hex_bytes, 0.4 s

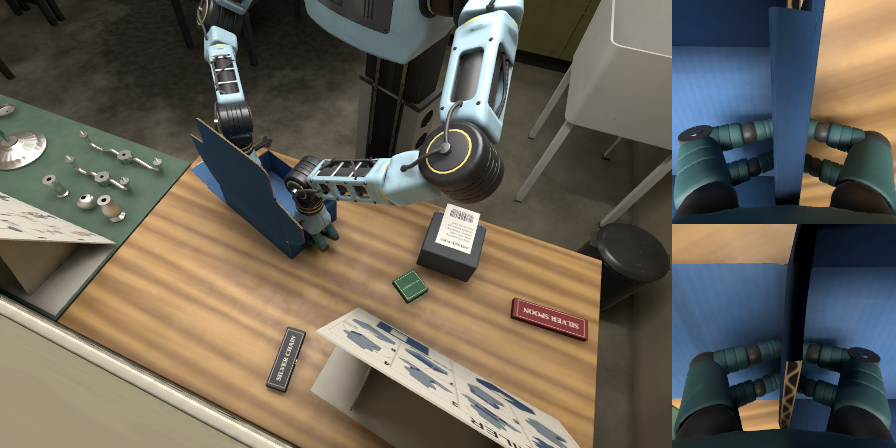R -230 778 618, -6 100 -6, 74 0 -67, 0, tips 19 -7 107, 19 6 107, -19 7 107, -19 -6 107. L -53 772 460, 0 100 0, 74 0 -67, 5, tips 19 12 106, 19 -9 103, -19 -9 103, -19 11 104. Base. Camera 776, 0 84 54, 100 0 0

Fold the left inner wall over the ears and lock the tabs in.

8047FF7FE800800800FF18008008008008008008008008008008008008017F787D800800800EE28008408398007AF8358007B7827800846835800800800
